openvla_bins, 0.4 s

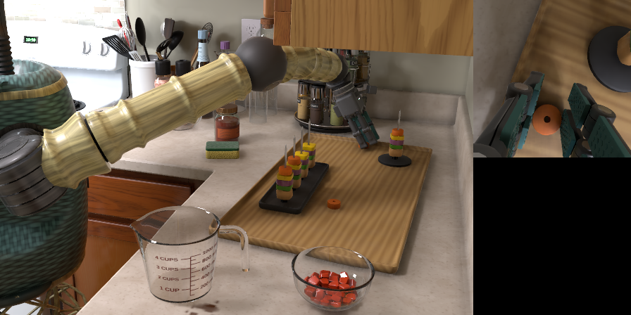R 384 -56 1656, 47 87 14, -36 33 -87, 29. Base. Camera 1490, 0 -93 -36

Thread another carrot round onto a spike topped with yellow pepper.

120 100 102 128 128 128 56 128 128 128
